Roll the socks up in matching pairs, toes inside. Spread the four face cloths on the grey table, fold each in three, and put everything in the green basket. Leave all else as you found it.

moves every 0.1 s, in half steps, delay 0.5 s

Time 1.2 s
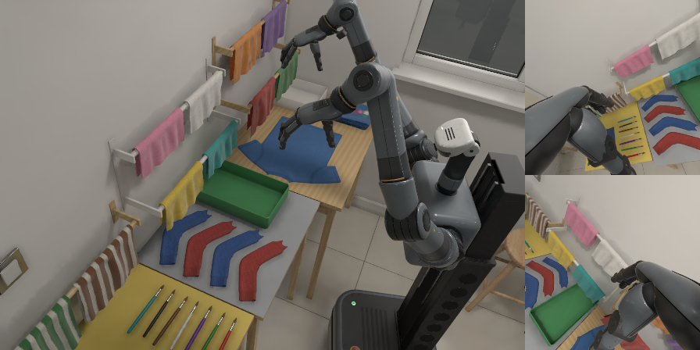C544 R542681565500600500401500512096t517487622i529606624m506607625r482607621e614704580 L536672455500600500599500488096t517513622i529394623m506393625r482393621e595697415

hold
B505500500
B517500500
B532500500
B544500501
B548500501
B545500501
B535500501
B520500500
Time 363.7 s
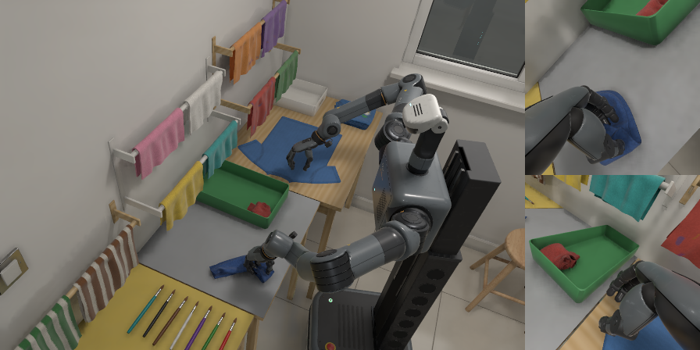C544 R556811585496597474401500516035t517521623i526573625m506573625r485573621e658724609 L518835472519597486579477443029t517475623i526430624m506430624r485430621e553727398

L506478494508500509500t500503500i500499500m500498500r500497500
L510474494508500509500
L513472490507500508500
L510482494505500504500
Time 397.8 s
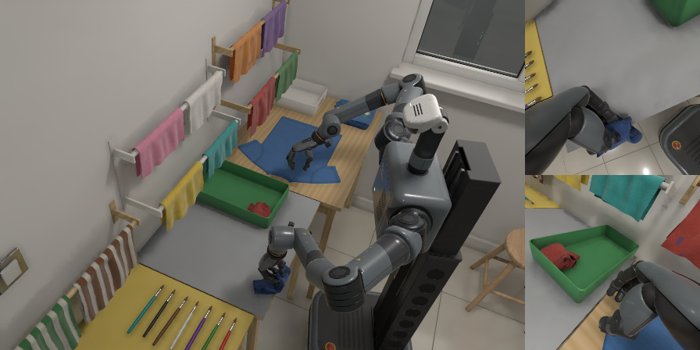C544 R556811585496597474401500516035t517521623i526573625m506573625r485573621e658724609 L532829462559580486577440481002t515460623i524444625m506441623r487447621e557732392

hold
L501500497500500500500
hold
L500500500
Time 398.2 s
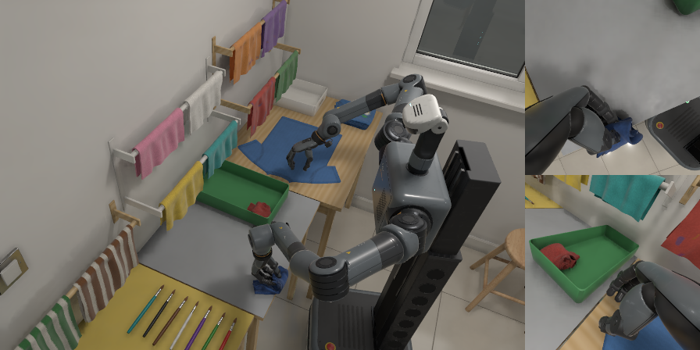C544 R556811585496597475401500516035t517521623i526573625m506573625r485573621e658724609 L528833463575563482562423486003t515462623i524444625m506440623r487448621e550737401

hold
hold
L497498499502500511500
L496496500505500520500t503488496i499509496m500502500r500499500
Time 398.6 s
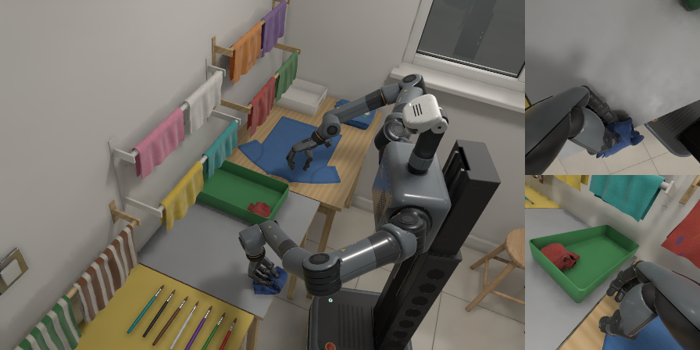C544 R556811585496597474401500516035t517521623i526573625m506573625r485573621e658724609 L528833463577561482560421486003t515462623i524444626m506440623r487448621e549738402

L496496500506500522500t502495499i500503498r500497500
L496496500507500524500t502502500i500498499m500501501r499494500
L494496501507500524500t502503500i500497499r499494500e514484480
Re496498500 L495498503505500525500t502504500i500497499r500495500
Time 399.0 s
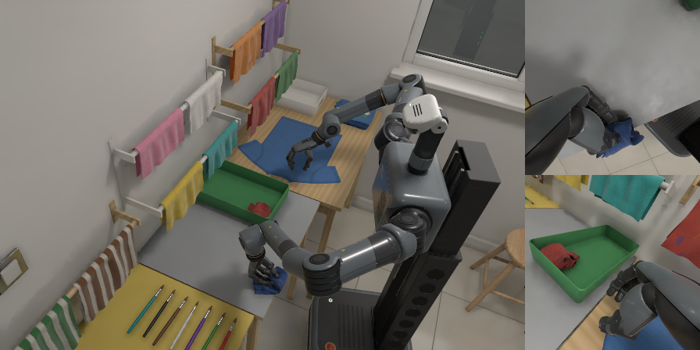C544 R556811585496597474401500516035t517521623i526573625m506573625r485573621e658724609 L527833463575564482562423486003t515462623i524444626m506440623r487448621e550737402

L495498503505500525500t501503500i500497499
L496498500506500522500t501504500i500496500m500498500r500497500
L496498500506500522500t501505500m500496500r500496500
L496498500507500524500t500505500
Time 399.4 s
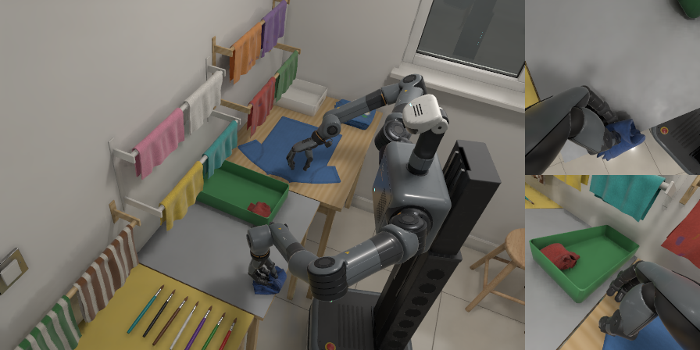C544 R556811585496597474401500516035t517521623i526573625m506573625r485573621e659724609 L526833463564576485574435483006t516464624i524442625m506440624r487444621e553734397

L497500502508500526500i500496500m500495500r500495500
L496500500506498527500i500497500m500497500
L494498501505500525500t499504500i501494500m500494500r499494500
L494500501507500524500t499502500i500497500m500497500r500497500
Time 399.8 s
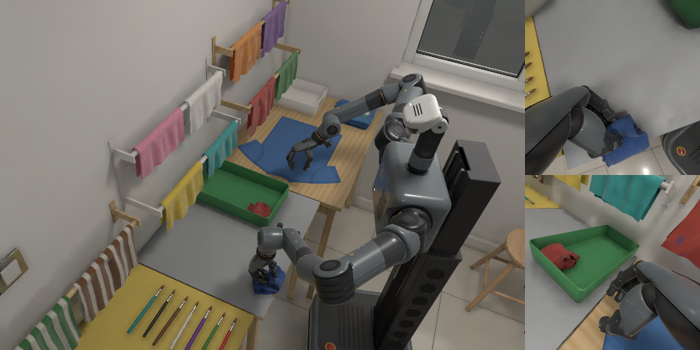C544 R556811585496597474401500516035t517521623i526573625m506573625r485573621e658724609 L524832464549586488584450481013t517468624i525438624m506440625r486440621e556733392

L496500500507500524500t500506500i501494500m500494500r499494500
L496500500507500524500
L497500502504500514500
hold
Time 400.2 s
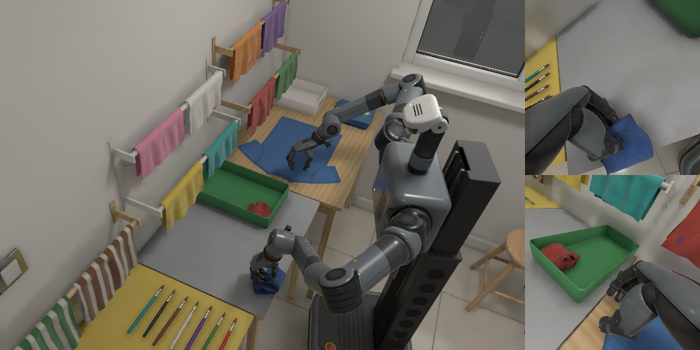C544 R556811585496597474401500516035t517521623i526573625m506573625r485573621e658724609 L522832464531595492592468479021t517473624i525435624m506435625r486434621e560735388

hold
hold
L501482497502492508500t500502500i500498500m500497500r500498500
L501464497503482517500
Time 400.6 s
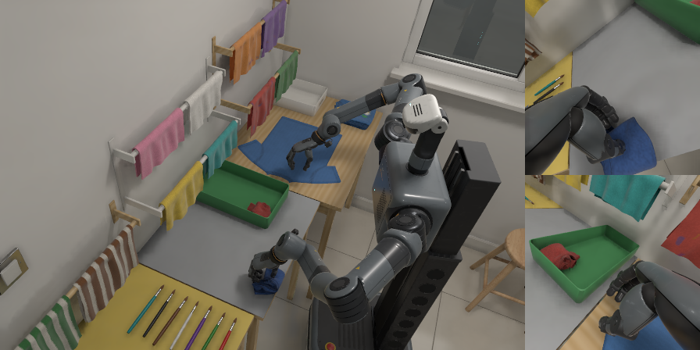C544 R556811585496597474401500516035t517521623i526573625m506573625r485573621e658724609 L521832465514599496596486478033t517478624i526428624m506428625r485428621e563739384

L501466497504480519500t500508500i501492500m500492500r499492500
L502476499503480517500t500502500i500498500m500498500r500498500
L500488500501474509500t500507500i501494500m500494500r499494500
L498496501501470502500t500502500i500499500m500499500r500499500e481508518
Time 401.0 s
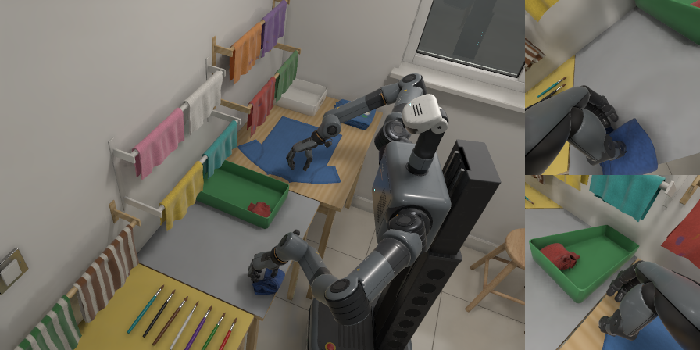C544 R556811585496597474401500516035t517521623i526573625m506573625r485573621e658724609 L520832465513599497597486478034t517479624i526428624m506428625r485428621e564739384

L498502501499470498500t500507500i501493500m500493500r499493500
L499500498499470498500t500501500i500498500m500499500r500498500
L499500498501470497500t500506500i501493500m500494500r499493500
L498500501502470499500t500502500i500499500m500499500r500499500
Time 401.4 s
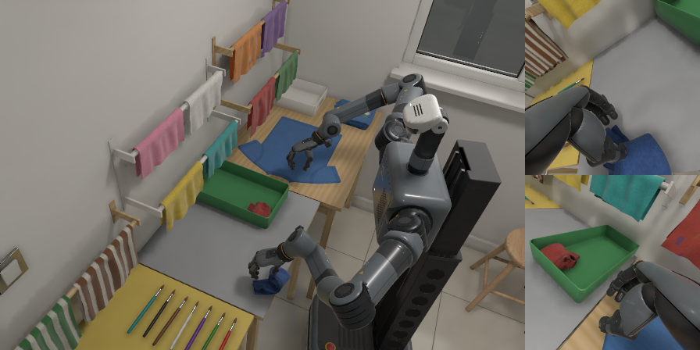C544 R556811585496597474401500516035t517521623i526573625m506573625r485573621e658724609 L520825465500600500600500497045t517484624i526423624m506422625r485423621e565740383

L498500501500470500500t500507500i501493500m500493500r499493500
L500502500499472498500t500502500i500499500m500498500r500499500
L500502500499470498500t500507500i501494500m500493500r499494500e481504523
L500500500501470497500t500502500i500498500m500498500r500498500
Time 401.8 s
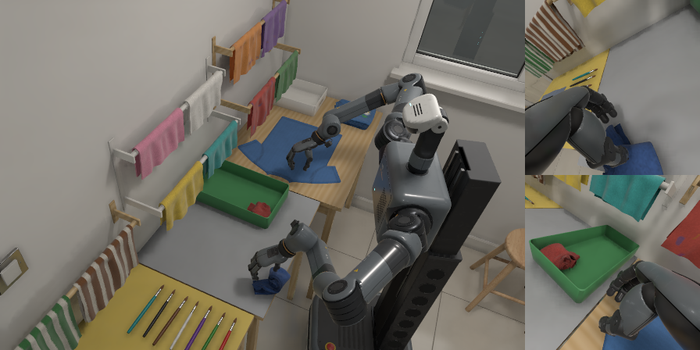C544 R556811585496597474401500516035t517521623i526573625m506573625r485573621e658723609 L520825464501600501598499518054t517488624i527418624m506418625r484418621e561742387

L498500501501470497500t500507500i501493500m500493500r499493500
L498502501499470498500t500502500i500498500m500498500r500498500
L500502500500470500500t500507500i501493500m500493500r499493500
L499500498500470500500t500503500i500498500m500498500r500497500
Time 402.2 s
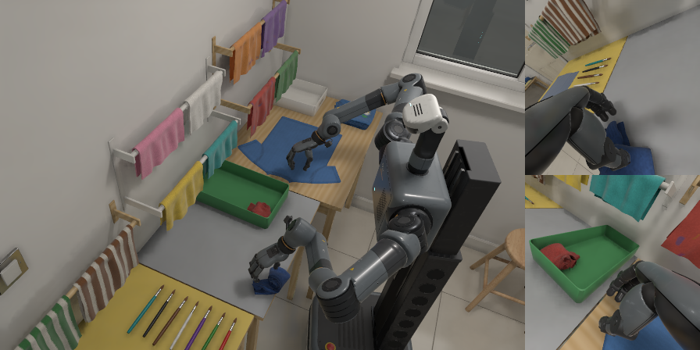C544 R556811585496597474401500516035t517521623i526573625m506573625r485573621e658723609 L520826465502600501592498539063t517493624i527413625m506413625r484413621e557745391

L499500498501470497500t500508500i501492500m500492500r499492500
L500502500501470497500t500503500i500497500m500497500r500497500
L500502500499470498500t500507499i500496501m500492500r499493500
L500504500500472500500t500507498i500495499m500492499r499493500
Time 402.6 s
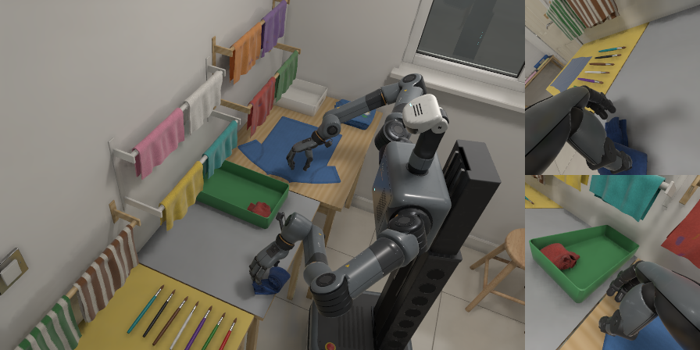C544 R556811585496597474401500516035t517521623i526573625m506573625r485573621e658724609 L519826465502600502580497560074t517498624i528408625m506408625r483408621e555747395

L500510500500484500500i501494499
L500522500e496506509
L500532500500500500500m500499500e497506506
L500536500502500499500
